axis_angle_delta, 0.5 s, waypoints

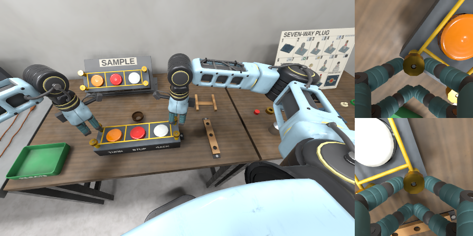R 404 -164 93, 0 0 -100, 79 -61 0, 19, tips 18 -18 130, 19 18 131, -19 5 128, -19 -6 128. L 500 154 93, 0 0 -100, -95 -32 0, 19, tips 19 17 130, 19 -18 131, -19 -6 128, -19 6 128. Base. Camera 122 -30 523, 54 -24 -80, -41 -91 0

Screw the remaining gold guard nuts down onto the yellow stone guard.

right position: -0.8 1.7 0.0; rotation: 0.00 0.00 -1.00 60.5; gripper: 0.5; thumb: 0.0 0.4 -0.1; index: 0.0 -0.9 -0.3; middle: 0.0 -0.1 0.0; ring: 0.0 0.1 0.0
left position: 1.8 -0.4 0.1; rotation: 0.00 -0.01 -1.00 60.5; gripper: 0.4; thumb: -0.1 -0.6 -0.2; index: 0.0 1.0 -0.3; middle: 0.0 0.1 0.0; ring: 0.0 -0.1 0.0
base: 0.0 0.0 0.0
